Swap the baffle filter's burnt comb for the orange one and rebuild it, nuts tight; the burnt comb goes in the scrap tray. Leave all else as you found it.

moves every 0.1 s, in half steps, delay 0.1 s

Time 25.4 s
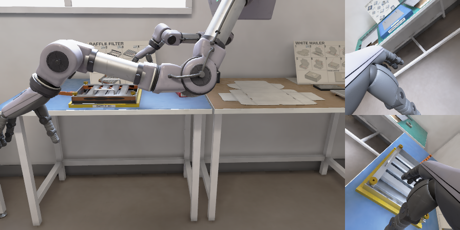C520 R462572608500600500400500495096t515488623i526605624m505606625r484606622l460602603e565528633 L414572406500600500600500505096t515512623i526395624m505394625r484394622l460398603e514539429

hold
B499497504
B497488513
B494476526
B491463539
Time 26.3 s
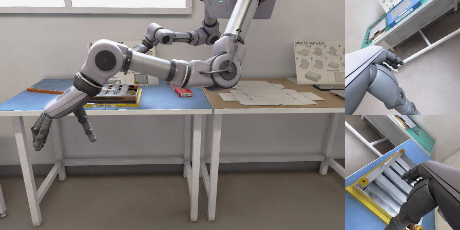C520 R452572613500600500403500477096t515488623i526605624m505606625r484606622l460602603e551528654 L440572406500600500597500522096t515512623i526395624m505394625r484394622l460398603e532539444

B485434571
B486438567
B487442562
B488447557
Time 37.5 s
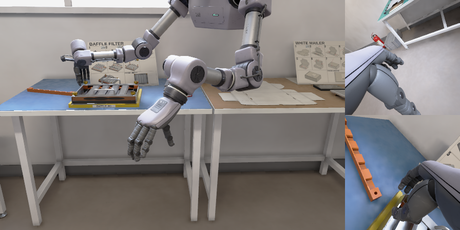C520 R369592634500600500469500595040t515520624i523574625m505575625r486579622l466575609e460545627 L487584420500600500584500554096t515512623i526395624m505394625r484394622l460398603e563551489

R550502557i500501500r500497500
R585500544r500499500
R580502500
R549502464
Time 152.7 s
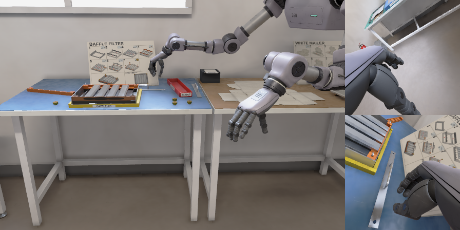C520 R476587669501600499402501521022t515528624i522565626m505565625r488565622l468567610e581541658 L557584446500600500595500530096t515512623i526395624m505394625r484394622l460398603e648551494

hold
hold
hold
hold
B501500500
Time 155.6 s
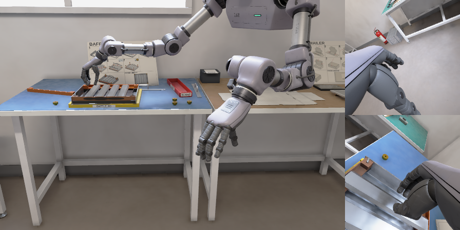C520 R393587614500600500400500495022t515528625i522565626m505565625r488565622l468567610e498539629 L531584420500600500584500554096t515512623i526395624m505394625r484394622l460398603e607551490

Rt499473501i503528501m500524502r501480479l504481490
Rt500466498i503530499m500534500r502474459l505473474
Rt501472496i502524496m500530498r500483452l504477458
Rt501484497i501513497m500518498r500496471l501490462
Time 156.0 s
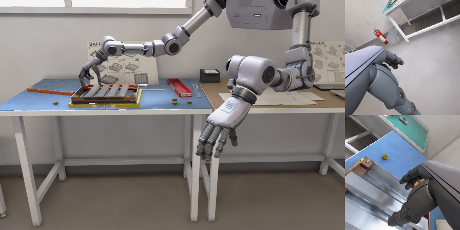C520 R393587614500600500400500495082t514498625i525597627m505594627r489540590l473542591e498539629 L531584420500600500584500554096t515512623i526395624m505394625r484394622l460398603e607551490

Rr500502486
Rr500501495
Rl500500498
R500502500t500507502i500497501m500497500
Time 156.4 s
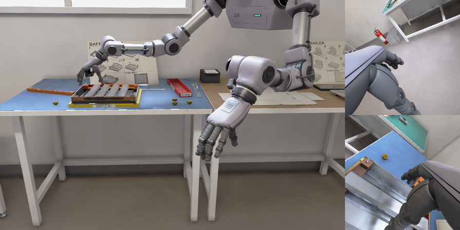C520 R393587614500600500400500495096t515488623i526605625m505606625r489540567l473537560e498539629 L531584420500600500584500554096t515512623i526395624m505394625r484394622l460398603e607551490

R500508497t500511502i499493501m500494500
R498514496t500511501i499490501m500491500
R499518494t500509500i499490500m500490500
R500516497t500509499i499490499m500489500
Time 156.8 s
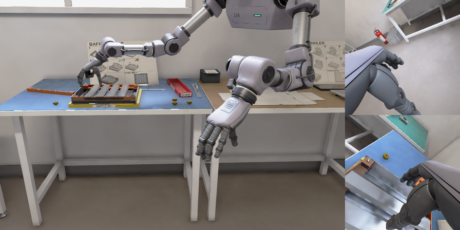C520 R393589614500600500400500495083t515499625i525596626m505598625r489540566l473537560e498539629 L531584420500600500584500554096t515512623i526395624m505394625r484394622l460398603e607551490

Rt500510500i499490500m500489500
Rt500510500i499490500m500489500
Rt500511500i499490500m500489500
R500500500t499500500i500501500m500497500
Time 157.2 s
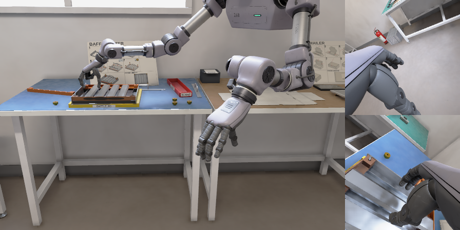C520 R393591613500600500400500495058t515511625i524583626m505584625r489540566l473537560e498539628 L531584420500600500584500554096t515512623i526395624m505394625r484394622l460398603e607551490

Rt500505500i500498500m500498500r500500499l500501499
Rt500499500i500497500m500498500r500499500
R500502500t500503500i500496500m500495500r500499500
R500510500i500499500m500499500r500500501
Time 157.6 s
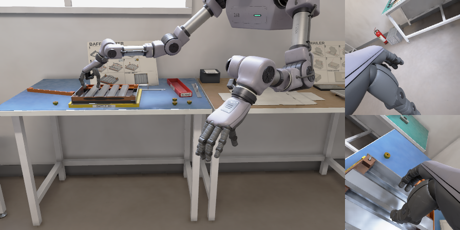C520 R393591613500600500400500495050t515514625i523579626m505580625r489540566l473538559e498539628 L531584420500600500584500554096t515512623i526395624m505394625r484394622l460398603e607551490

R502518501t500508499i500497499m500497499r500501499
R502524501t500501500i500498500m500498500r500501500l500500501
R500526500t500501500m500499500
R500522500m500499500
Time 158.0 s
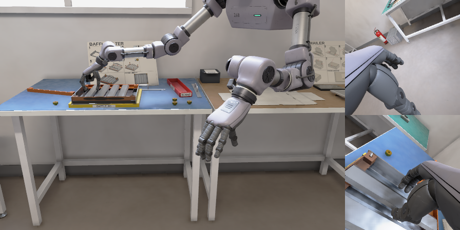C520 R393595614500600500400500495044t515518624i523577625m505577625r489540566l473538559e498539627 L531584420500600500584500554096t515512623i526395624m505394625r484394622l460398603e607551490

R500516500
R500512500
hold
hold
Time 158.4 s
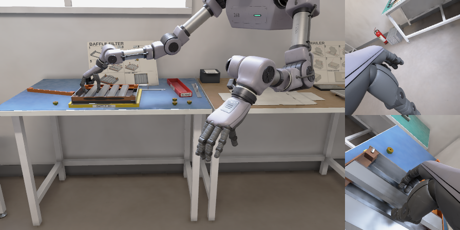C520 R393598614500600500400500495044t515518624i523577626m505576625r489541566l473538560e497538626 L531584420500600500584500554096t515512623i526395624m505394625r484394622l460398603e607551490

Rt500499500
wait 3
R503502500
hold
hold
Rt500498500
hold
Rt500503500i500496500m500497500
Rt500504500i499494500m500496500
